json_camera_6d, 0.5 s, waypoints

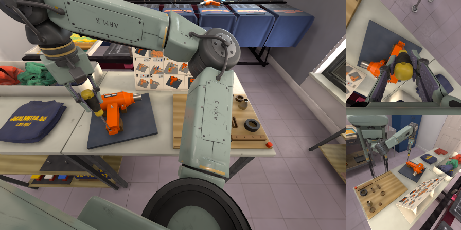R -251 -44 419, -1 65 76, -74 51 -44, 31. Base. Head 20 50. Camera 536, 0 -64 -77
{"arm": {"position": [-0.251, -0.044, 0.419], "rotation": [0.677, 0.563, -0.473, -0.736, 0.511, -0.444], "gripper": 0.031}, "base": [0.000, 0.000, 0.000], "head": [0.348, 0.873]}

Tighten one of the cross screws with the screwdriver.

{"arm": {"position": [-0.255, -0.041, 0.422], "rotation": [-0.274, 0.736, -0.618, -0.962, -0.217, 0.167], "gripper": 0.022}, "base": [0.000, 0.000, 0.000], "head": [0.349, 0.873]}
